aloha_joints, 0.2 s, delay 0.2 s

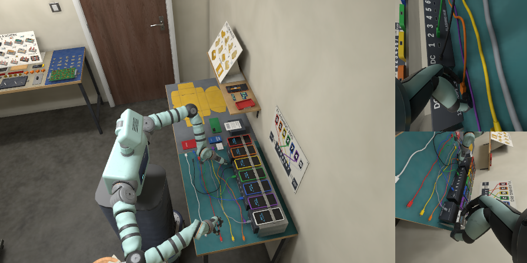R joints 53 81 -48 110 99 -44 -38, 531 -266 225, 56 -11 -82, 20 98 0, 11, tips 15 23 91, 14 56 92, 6 37 63. L joints 80 56 -122 100 21 -63 97, 524 317 2, 30 55 -78, -88 47 0, 16, tips 14 -20 91, 14 -59 92, 6 -37 60. Torso joints 280. Base. Camera 523 -867 1635, -9 66 -75, 99 10 -3
[1.394, 0.983, -2.122, 1.741, 0.361, -1.105, 1.700, 0.19, 0.014, -0.020, 0.091, 0.014, -0.059, 0.092, 0.006, -0.037, 0.060, 0.922, 1.411, -0.841, 1.926, 1.732, -0.771, -0.663, 0.13, 0.015, 0.023, 0.091, 0.014, 0.056, 0.092, 0.006, 0.037, 0.063, 0.280, 0.000, 0.000, 0.000]

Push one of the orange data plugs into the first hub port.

[1.463, 1.054, -2.126, 1.871, 0.420, -1.159, 1.673, 0.20, 0.014, -0.019, 0.091, 0.014, -0.059, 0.091, 0.006, -0.037, 0.062, 0.919, 1.409, -0.843, 1.925, 1.729, -0.768, -0.664, 0.13, 0.014, 0.023, 0.091, 0.014, 0.055, 0.091, 0.006, 0.037, 0.063, 0.281, 0.000, 0.000, 0.000]
